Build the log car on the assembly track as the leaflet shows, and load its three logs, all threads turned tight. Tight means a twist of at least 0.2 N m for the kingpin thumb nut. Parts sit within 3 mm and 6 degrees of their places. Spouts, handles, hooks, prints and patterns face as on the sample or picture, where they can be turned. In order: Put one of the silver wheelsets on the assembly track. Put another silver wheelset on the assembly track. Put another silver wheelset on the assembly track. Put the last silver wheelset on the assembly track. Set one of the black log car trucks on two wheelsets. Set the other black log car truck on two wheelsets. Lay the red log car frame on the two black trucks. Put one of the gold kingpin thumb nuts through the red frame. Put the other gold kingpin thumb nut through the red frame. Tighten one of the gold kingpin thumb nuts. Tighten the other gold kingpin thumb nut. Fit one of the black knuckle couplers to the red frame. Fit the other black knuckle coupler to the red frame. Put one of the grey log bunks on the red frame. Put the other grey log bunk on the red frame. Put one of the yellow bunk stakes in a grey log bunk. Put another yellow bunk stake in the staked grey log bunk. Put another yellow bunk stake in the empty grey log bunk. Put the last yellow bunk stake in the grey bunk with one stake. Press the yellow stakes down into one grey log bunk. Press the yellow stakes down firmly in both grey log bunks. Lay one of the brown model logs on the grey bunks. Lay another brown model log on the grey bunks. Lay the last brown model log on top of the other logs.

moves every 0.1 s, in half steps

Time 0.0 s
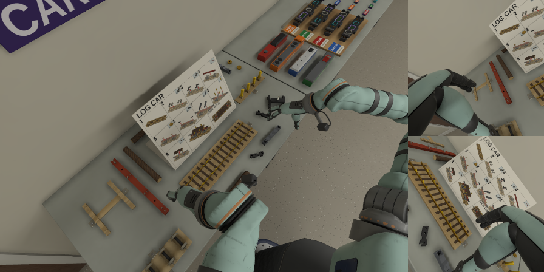C560 R561663357500600500410500543081t513490603i518589604m503590605e654635336 L488630281500600500590500457081t513510603i518411604m503411605e494585196

R500496497 L501498496
B499496496
B497485487
R506498500 B495470474
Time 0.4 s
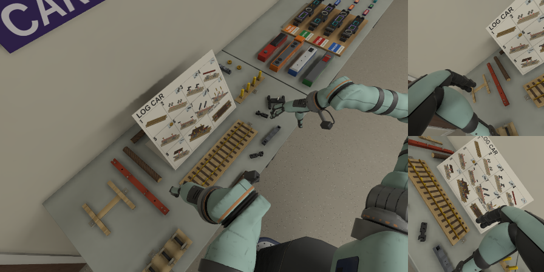C560 R566662359501600500411500546081t513490603i518589604m503590605e657635337 L491630285501600501589500454081t513510603i518411604m503410605e495585200

B493458463
B490449455
L511496512 B489444452
B489445452
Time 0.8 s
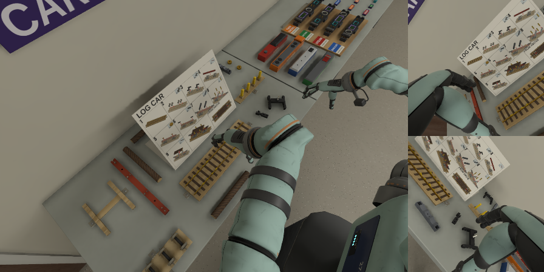C560 R602663382500600499418500558081t513490603i518589604m503590605e686636344 L517630319500600499582500443081t513510603i518411604m503411605e507585230

B490450456
B492459464
R493492489 B495472475
L490498490 B498486487
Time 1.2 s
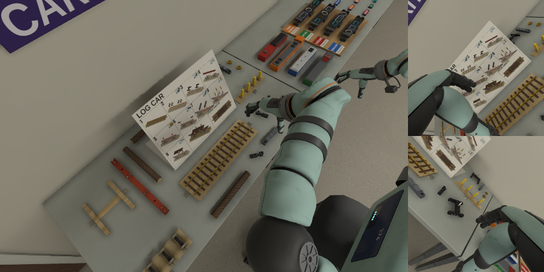C560 R629663392500600499424500565081t513490603i518589604m503590605e710635348 L538630338500600499576500435081t513510603i518411604m503411605e519585253

hold
hold
hold
hold
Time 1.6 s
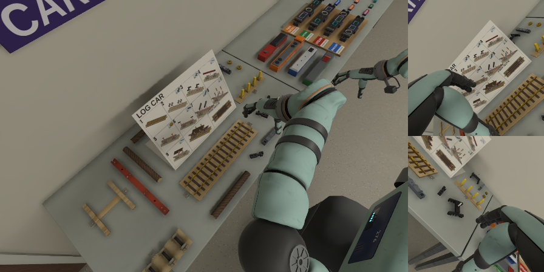C560 R627662391500600500424500565081t513490603i518589604m503590605e711635348 L535630337501600500576500435081t513510603i518411604m503410605e520585254

hold
hold
hold
hold
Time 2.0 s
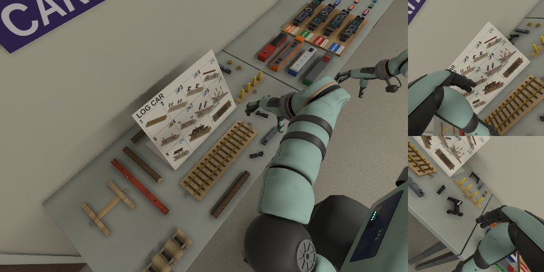C560 R628663392500600499424500565081t513490603i518589604m503590605e711635348 L537630338500600500576500435081t513510603i518411604m503411605e520585255

hold
hold
L501498498
L497502496499502497500
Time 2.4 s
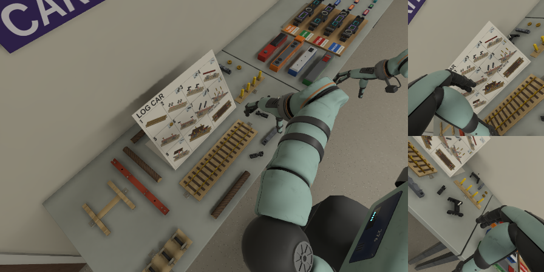C560 R628663392500600500424500565081t513490603i518589604m503590605e711635348 L536630338500600500576499435081t513510603i518411604m503411605e520585255

L489510492500506491500e473524495
L477520488500508487500e455542490
L465526484502508483500e447556485
L454532480503510481500e439568475
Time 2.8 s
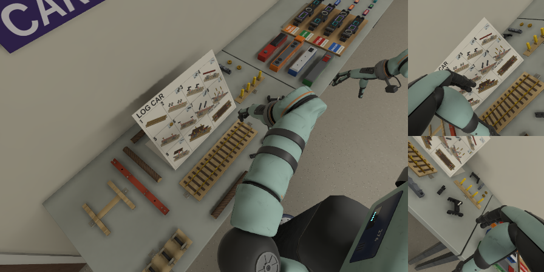C560 R628663392500600500424500565081t513490603i518589604m503590605e711635348 L531636336511599500571492430081t513510603i518411604m503411605e512593252

L444538473504510480500e434582463
L435542466508508480500e432594448
L420548454510506481500e438604433
L408552443510502485500e445608419
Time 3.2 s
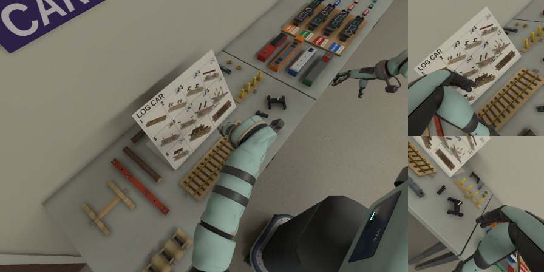C560 R628663392500600499424500565081t513490603i518589604m503590605e711636348 L515646328526596505565486425081t513510603i518411604m503410605e497613240

L400556429512498490500e459602406
L396558414509494496500e474596396
L397562400506492501500e488590390
L401562391503490508500e502576388
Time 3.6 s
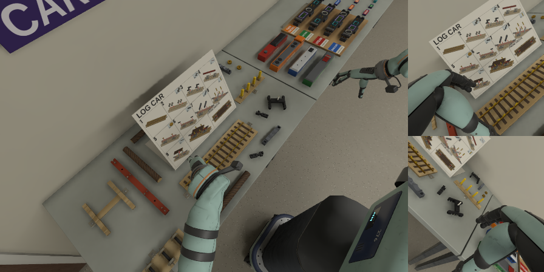C560 R628663392500600500424500565081t513490603i518589604m503590605e711636348 L492659309527595513568491428081t513510603i518411604m503410605e491634217

L409558384498488512500e514558388
L422550382493490517500e522542398
L437542388490492519500e527526406
L450532397488494519500e529512420
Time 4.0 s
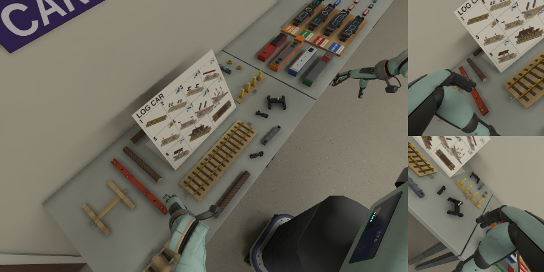C560 R628663392500600500424500565081t513490603i518589604m503590605e711635348 L477669286515598511574497433081t513510603i518411604m503410605e495644193

L460524409486496518500e527504435
L471518426486496518500e523498451
L481512442488498514500e519496465
L489506460491500509500e513496475
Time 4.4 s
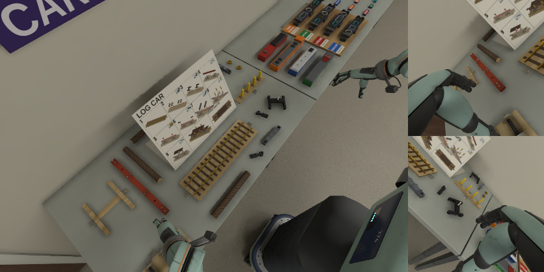C560 R628663392500600500424500565081t513490603i518589604m503590605e711635348 L469674268501600502575500434081t513510603i518411604m503411605e501644181

L494502477e507498488
L498498490496500503500
hold
L503496499500500500500
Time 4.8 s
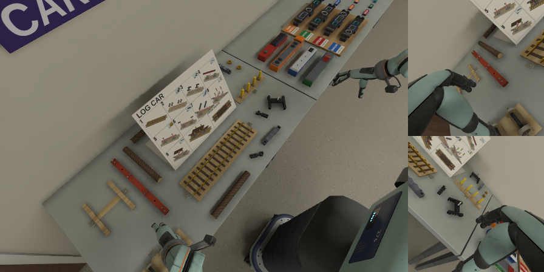C560 R628663392500600500424500565081t513490603i518589604m503590605e711635348 L468674266500600500575500434081t513510603i518411604m503411605e502643179

L503498499
hold
hold
Li501500500m501500500
Li502500500
Lm502500500
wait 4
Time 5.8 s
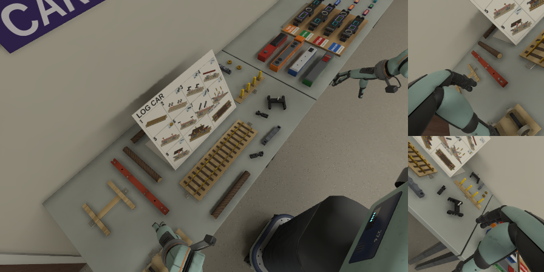C560 R628663392500600500424500565081t513490603i518589604m503590605e711635348 L468674266500600500575500434081t513510603i520411604m506411605e502643179

L501514498t500498501i500505501m500503500
L504534497t500492501i500508501m500508500
L504552497t500489501m500511500
L502562496i500505500m500505500
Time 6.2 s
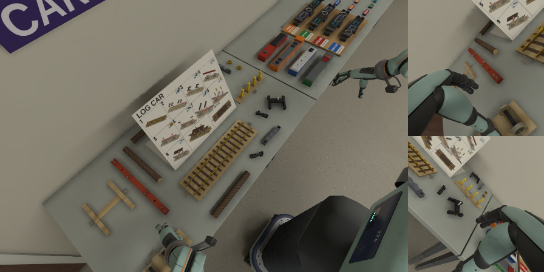C560 R628663392500600500424500565081t513490603i518589604m503590605e711635348 L469684266500600500575500434071t513503604i520419605m505419605e503647179

L501552498t500498500i500504500m500505500
L501536498t500501499
L501518498t500501499
Li500501500
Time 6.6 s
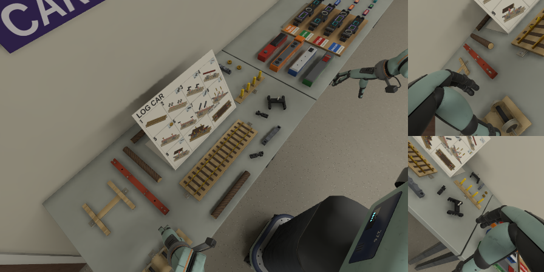C560 R628663392500600500424500565081t513490603i518589604m503590605e711636348 L469691266500600500575500434066t513501605i520422605m505422605e503652178

Lt500492501i500505500m500505500
Lt500499500i500501500m500501500
Lt500494500i500503500m500503500
Lt500502499i500497500m500497500
L504496497
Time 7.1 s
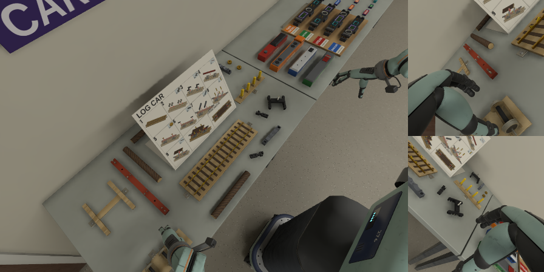C560 R628663392500600500424500565081t513490603i518589604m503590605e711635348 L469691266500600500575500434060t513497605i520424605m505424605e504652178

L504494497
Lm500499500
hold
hold
L501514498
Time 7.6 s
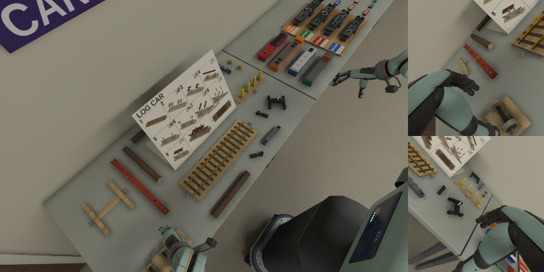C560 R628663392500600500424500565081t513490603i518589604m503590605e711635348 L469690266500600500575500434064t513499604i520422605m505422605e504652178

L498534499
L498548499
L501554498t500497500i500502500m500503500
L501546498t500495500i500501500m500502500
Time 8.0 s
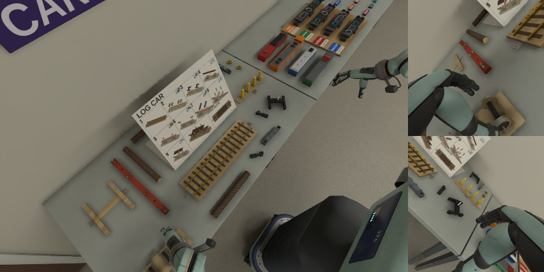C560 R628663392500600500424500565081t513490603i518589604m503590605e711635348 L468700266500600500575500434063t513499604i520422605m505423605e505658179

L501532498t500491501i500504501m500504500
L501514498t500498500i500501500m500501500
Lt500502500i500501500
hold
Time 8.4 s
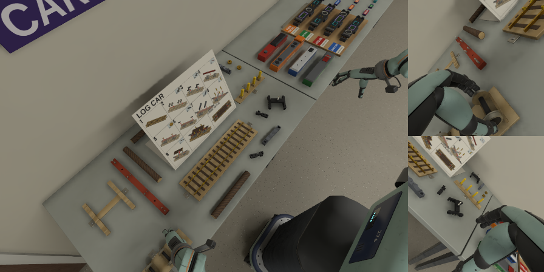C560 R628663392500600500424500565081t513490603i518589604m503590605e711635348 L468705266500600500575500434056t513494605i520425606m505425605e506660179

Lt500498500i500501500m500503500
Lt500495500i500504500m500505500
Lm500505500
Lt500496500i500504500m500505500
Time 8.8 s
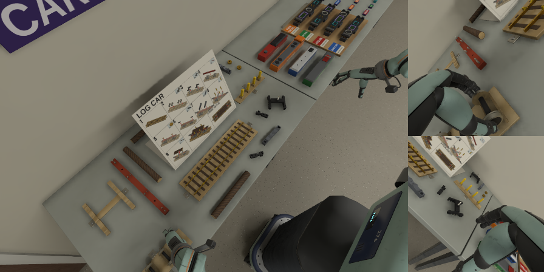C560 R628663392500600500424500565081t513490603i518589604m503590605e711635348 L468705266500600500575500434051t513492605i520428606m505429605e506660179

Lt500501500i500504500m500500499
Lm500499500
Lt500497500i500499500m500502500
Lt500490500i500501500m500505500
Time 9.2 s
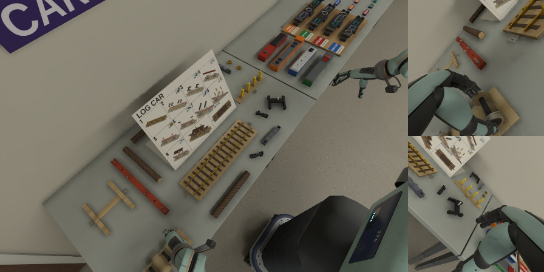C560 R628663392500600500424500565081t513490603i518589604m503590605e711635348 L468705266500600500575500434051t513493605i520429606m505430605e506660179

Lt501485499i500504500m500507499
Lt501486499i500506500m500507499
Lt501486498i500507499m500508498
hold
hold
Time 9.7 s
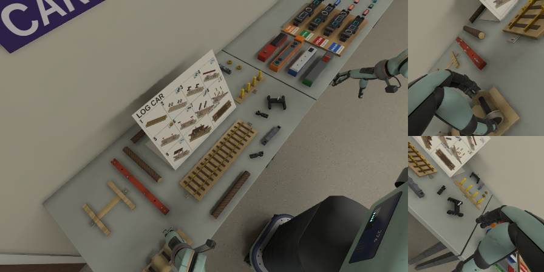C560 R628663392500600500424500565081t513490603i518589604m503590605e711635348 L468705266500600500575500434048t513491605i520430605m506430605e506660179

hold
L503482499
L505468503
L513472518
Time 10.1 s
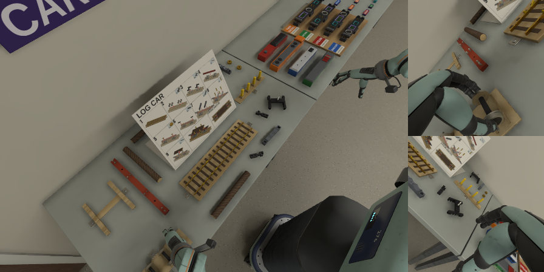C560 R628663392500600500424500565081t513490603i518589604m503590605e711635348 L469703266500600500575500434048t513491604i520430605m506430605e505659179

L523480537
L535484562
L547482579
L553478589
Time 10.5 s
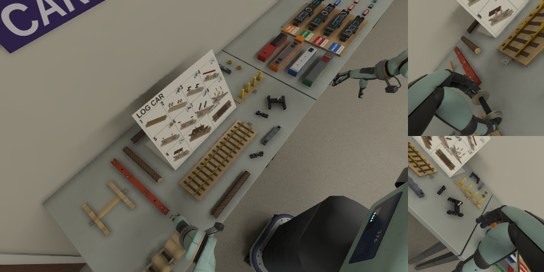C560 R628663392500600500424500565081t513490603i518589604m503590605e711635348 L476699279500600500575500434048t513491604i520430605m506431605e501662190

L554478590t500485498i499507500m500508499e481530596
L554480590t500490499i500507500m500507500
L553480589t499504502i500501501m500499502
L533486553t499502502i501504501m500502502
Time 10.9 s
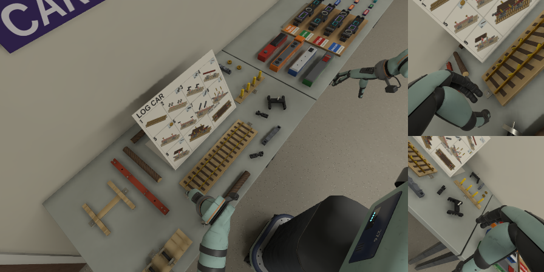C560 R628663392500600500424500565081t513490603i518589604m503590605e711635348 L488695300500600500575500434024t513476603i520439605m505440604e497667212

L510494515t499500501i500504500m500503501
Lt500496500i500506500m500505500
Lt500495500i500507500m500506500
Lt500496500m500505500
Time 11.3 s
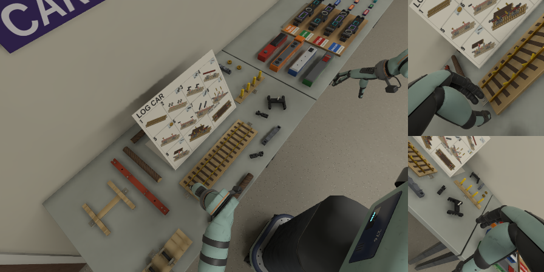C560 R628663392500600500424500565081t513490603i518589604m503590605e711636348 L489694302500600500575500434019t513475604i520444606m505444605e497667214

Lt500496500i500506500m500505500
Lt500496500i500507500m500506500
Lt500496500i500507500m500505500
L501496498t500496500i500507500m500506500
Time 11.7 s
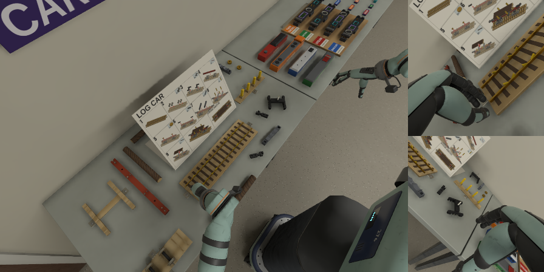C560 R628663392500600500424500565081t513490603i518589604m503590605e711636348 L489694302500600500575500434009t513471605i520451606m505449606e497667214

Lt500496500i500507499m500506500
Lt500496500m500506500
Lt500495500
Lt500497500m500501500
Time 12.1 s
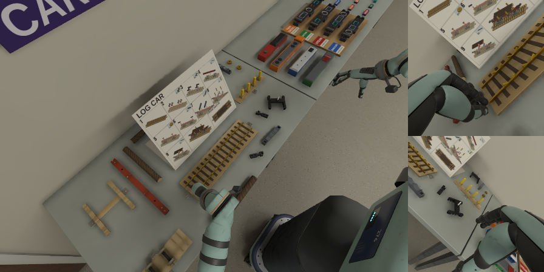C560 R628663392500600500424500565081t513490603i518589604m503590605e711636348 L489694302500600500575500434000t513467605i520458605m506457606e497667214

L503498495500504500500t500498499m500501499
L507496486500518500500t500508501i501492502m500491501
L515494476500534500500t500523501i502477502m500477501
L522496462500552500500t500531500i501468500m500469500
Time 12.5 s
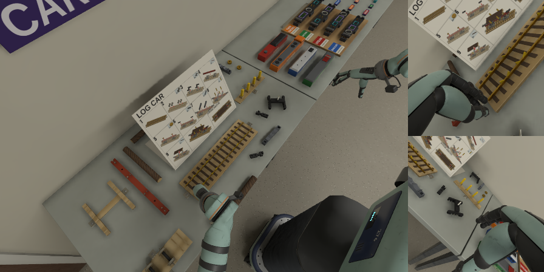C560 R628663392500600500424500565081t513490603i518589604m503590605e711636348 L490694300500600500569500427003t513469605i521454606m506453606e497667210

L529494454500564500500t500526499i501474499
L530492452500570500500i498484498m500485499
L528494456501568498500
L521494464501552498500i498497499
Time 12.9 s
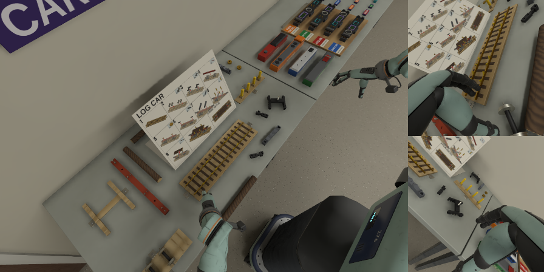C560 R628663392500600500424500565081t513490603i518589604m503590605e711636348 L497693290499600500521500402062t513498605i521424606m506423606e499664195

L513496475500534500500e508500477
L507498488500518500500
L503498495
hold
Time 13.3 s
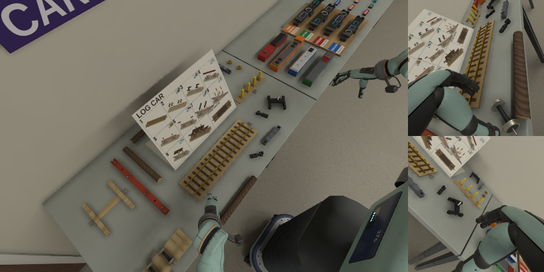C560 R628663392500600500424500565081t513490603i518589604m503590605e711636348 L499693287499600500505500400064t513499605i520422605m506422606e500664192

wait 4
L502498496
hold
hold
L501500498
